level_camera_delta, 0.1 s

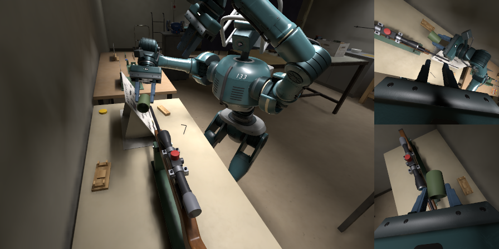R -136 299 604, 2 73 -68, -100 -4 -7, 42. L -2 120 604, -51 86 9, -45 -35 82, 30. Base. Camera 629, 4 55 83, 100 -7 0

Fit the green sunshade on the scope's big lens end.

R500500500500500500490 L500500500 B492480500
